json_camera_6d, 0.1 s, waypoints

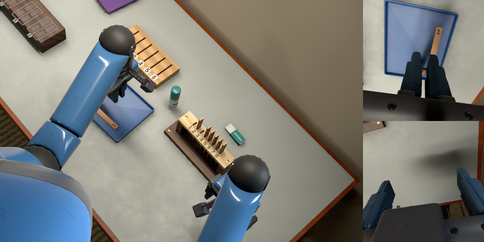R 98 199 1257, -12 44 89, 62 73 -28, 94. L -160 -67 1406, -11 44 89, -69 61 -39, 12. Camera 2132, 12 -44 -89
{"right": {"position": [0.098, 0.199, 1.257], "rotation": [0.773, -0.519, 0.364, 0.622, 0.730, -0.282], "gripper": 0.094}, "left": {"position": [-0.160, -0.067, 1.406], "rotation": [0.717, 0.657, -0.234, -0.688, 0.611, -0.391], "gripper": 0.012}}

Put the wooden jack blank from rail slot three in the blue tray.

{"right": {"position": [0.098, 0.199, 1.256], "rotation": [0.774, -0.519, 0.364, 0.622, 0.730, -0.282], "gripper": 0.094}, "left": {"position": [-0.161, -0.060, 1.415], "rotation": [0.717, 0.655, -0.239, -0.688, 0.608, -0.396], "gripper": 0.010}}
